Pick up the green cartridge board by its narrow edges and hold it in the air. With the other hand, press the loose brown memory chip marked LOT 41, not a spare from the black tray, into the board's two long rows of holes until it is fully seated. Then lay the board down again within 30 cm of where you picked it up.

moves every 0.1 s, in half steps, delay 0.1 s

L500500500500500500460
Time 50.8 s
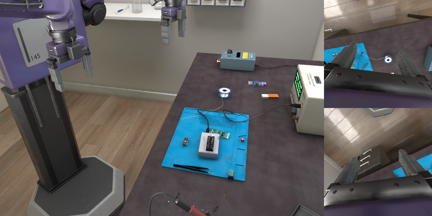C533 R427594433500600500563500578094e360523386 L505594516500600500562500578094e431500510

R503502496501504497500 L504502494499506498460
R506504489502510495500 L508504485499516498460
R511508477505520491500 L515510471498530496500
R518512467509530487500 L523514459499542494500
R524516458514542482500 L531520444498558490500
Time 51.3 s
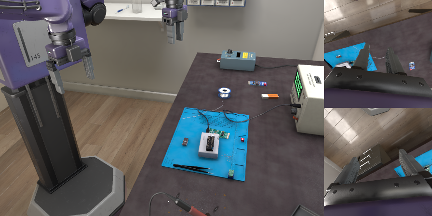C533 R429595430505600502570495571094e357526384 L507595512502600499574499568039e433500511

R530522446517550479500 L538526429499572487500
R534526440520556477500 L542530421500580485500e538508500
R535528437523556478500 L545534417501582484500e541512494
R535530437526556479500 L545536417503584483500e543516493
R533530438528556480500 L545538417503584483500e548518493
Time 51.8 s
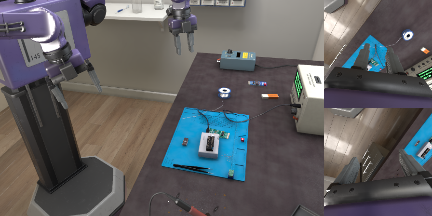C533 R436601417524596513590473534094e347536376 L517602495511599496598490515039e441502510

R535532437530556479500 L545540417505584482500
R535532437533554480500 L545540417507582481500
R533536438536552483500 L545542417509582481500
R533536438537552485500 L545544417510582478500
R533538438540552486500 L546546419511582477500
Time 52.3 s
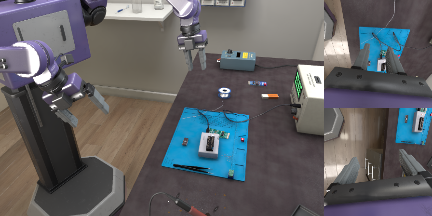C533 R444609403544587522590458486094e339548372 L527611477520598491585478452039e453508508

R535538437542550485500 L546548419514582478500
R534540440544546486500 L546550419514582478500e546552470
R533542438545544488500 L545552417516582477500
R533546438548544489500 L545554417518582476500
R532546436550542490500 L545556417519580475500
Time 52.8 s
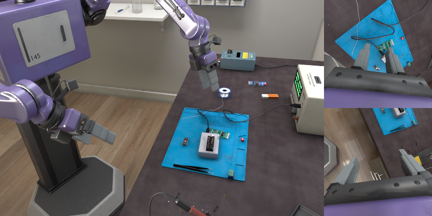C533 R452618389562573531572463442094e336559371 L537622459530595487535476410039e463520501

R532548436553540491500 L545558417521578475500
R532548436553538491500 L545560417522578472500
R530546442549534492500 L542556423523572474500
R527542448546528494500 L535550433520564477500
R521532459537522494500 L528540447518550481500
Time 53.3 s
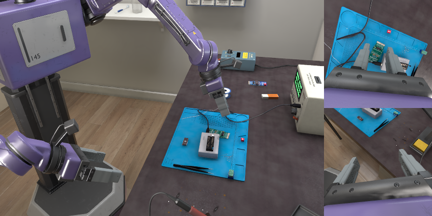C533 R459628376575555537550489414094e339571370 L546635441538591483477492403039e471538494

R515526471529516495500 L522532461513538485500
R509516482516510497500 L513520476508524489500
R505508491508504498500 L506510489
R501500497
hold
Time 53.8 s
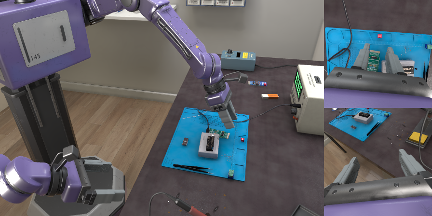C533 R461632371579548538544500410094e341576371 L549639435541589482459500409039e473545492

hold
L501502502
L504514503
L504532505
L505548506
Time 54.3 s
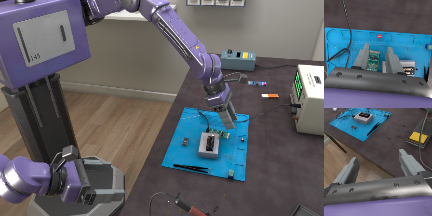C533 R461632371579548538544500410094e341576371 L550641436542589482459500409039e473547492

L503554507
L502548504
L500538500
L499526498
L499518498
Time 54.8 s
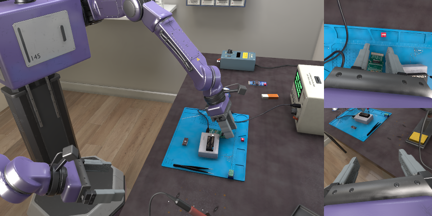C533 R461632371579548538544500410094e341576371 L550651437541589482460500409039e475554491

L499508498
L499504498
hold
hold
hold
L500500500500500500490
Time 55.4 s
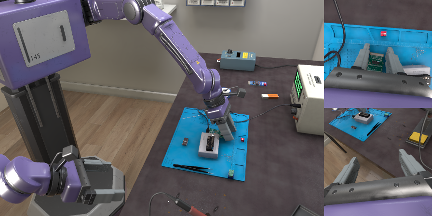C533 R461632371579548538544500410094e341576371 L550653436542589482459500409039e475555491

hold
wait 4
L500498500500504500500
L502496499500508500500
L504494500500516500500
L506496499500526500500
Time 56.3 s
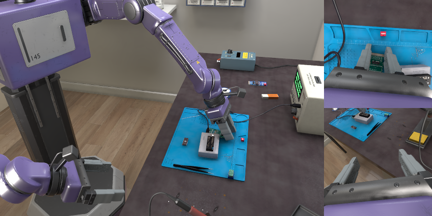C533 R461632371579548538544500410094e341576371 L550652436541589481457500410032e476555492

L508498498500536500500
L508500498500540500500
L508496498500540500500
L508488498500536500500e532510549
L506470499498526501500e527496549
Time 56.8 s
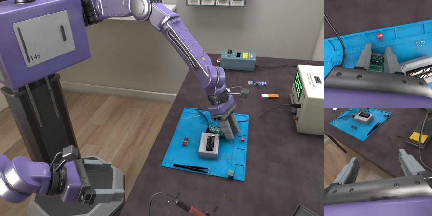C533 R461632371579548538544500410094e341576371 L552652436534589471434501425032e483556501

L502454499498516501500e519480540
L491444491498510501500e507466525
L478446481500506500500e500464513
R500500500 L458456462500506500500e493468499
L440468446500508500500e484470481
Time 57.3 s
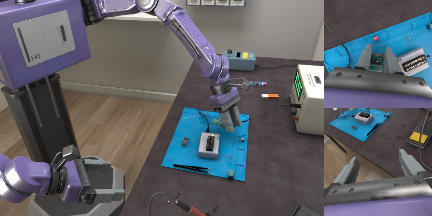C533 R461632371579548538544500410094e341576371 L550642434531589466426500433032e484550506

L423480430500510500500e474474468
L414490423500512500500
L405498419500512500500
L403502415500512500500
L400504412500514500500
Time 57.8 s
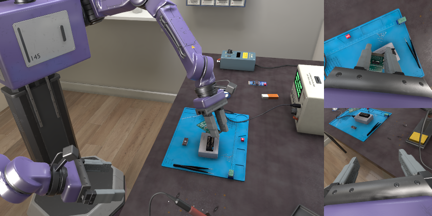C533 R461632371579548538544500410094e341576371 L532638418528589464421500439032e477546497

L400506412500514500500
L400506414500514500500
L402508413500512500500
L407514420500512500500
L414522425501512502500
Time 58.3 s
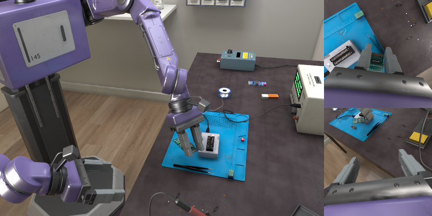C533 R461632371579548538544500410094e341576371 L508640396524589462414501448032e467550485

L425532433498510501500e472552464
L434540443498508501500e479560474
L445544453498506501500e480564476
L454542462500506500500e478560481
L470536474e482550486
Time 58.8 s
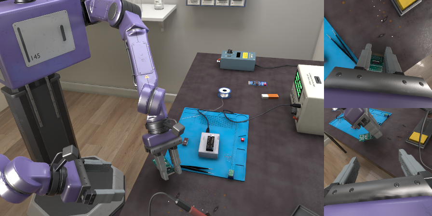C533 R461632371579548538544500410094e341576371 L494648384521589460412500453032e462563478

L482528484e488540492
L495518494
L499512498
L500508500
hold
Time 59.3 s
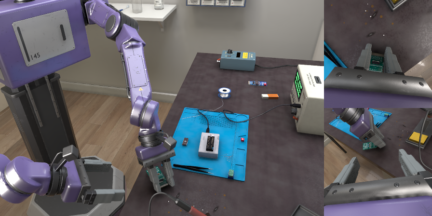C533 R461632372579548538544500410094e341576371 L491653382521589460411500455032e460569477

hold
hold
L498500501500502500515
hold
hold
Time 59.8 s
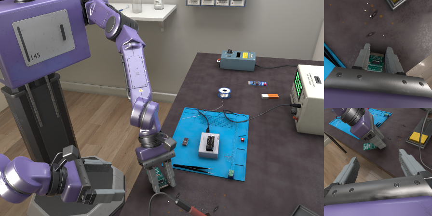C533 R461632371579548538544500410094e341576371 L491653382521589460411500455047e460569477

hold
L501496502
L501486502500498500500
R501500502 L503474505
R508504507 L508464516500492500500
R516508515 L515462533500484500500
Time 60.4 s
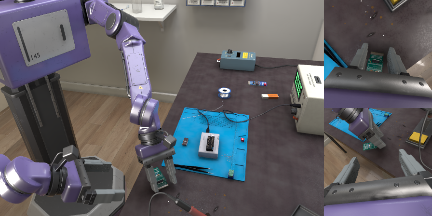C533 R461632372579548538544500410094e342576371 L491650383521589460411500454047e461564478

R528512522 L526464556501474502500
R536516530 L533472575501466502500
R544520537 L538476586502460504500
R547522540 L539480592504456503500
R551524543 L539484592504456503500
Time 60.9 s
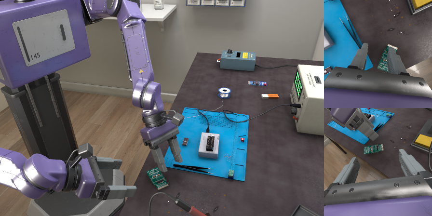C533 R469636378579548538544500410094e349579371 L498643398529590467426499433047e463546482

R553524542 L539488592504456503500
R553524542e547526511 L539494592504456503500
R551524543 L539498592504456503500
R547524540 L536500591504458503500
R543520535500500500500 L534500588503460501500
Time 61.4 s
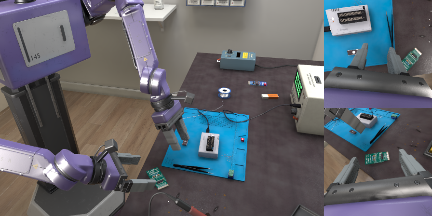C533 R481642388579548538544500410094e360584374 L507642419537591479452499412047e460535486

R535516528 L528502575503466501500
R525512521 L523502560503472501500
R515508513 L514500535
L507500515501492502500
hold
